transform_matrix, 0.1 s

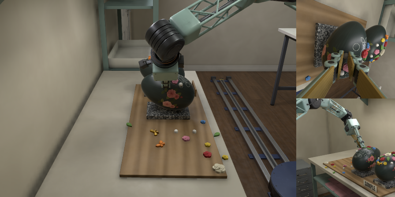R 933 269 1056, -4 -75 -66, 2 -66 75, 13. Base. Camera 966 1257 1446, 4 -90 -43, -100 -4 -1
matrix: 0.999 0.023 -0.041 0.933 -0.015 -0.662 -0.749 0.269 -0.045 0.749 -0.661 1.056; gripper: 0.013
base: 0.000 0.000 0.000

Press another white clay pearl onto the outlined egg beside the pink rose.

matrix: 0.999 0.023 -0.042 0.933 -0.016 -0.662 -0.749 0.269 -0.045 0.749 -0.661 1.056; gripper: 0.010
